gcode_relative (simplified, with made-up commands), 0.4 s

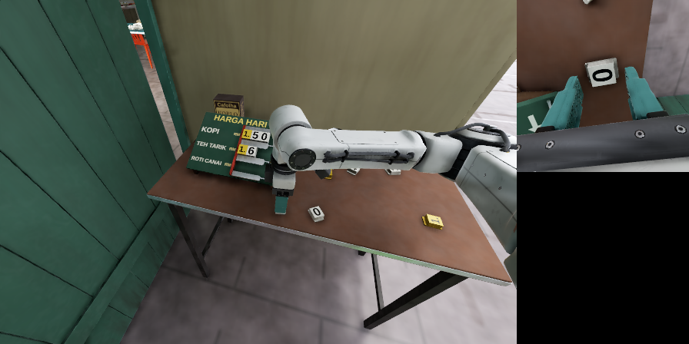R 685 -177 40, 0 0 -100, -56 83 0, 53. Base. Head -49 43. Camera 497 133 477, 48 -55 -68, -75 -66 0

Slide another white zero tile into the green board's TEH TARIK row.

G91 G1 X0.1 Y-0.1 Z-12.5 A0.0 B0.0 C0.3 S53.0
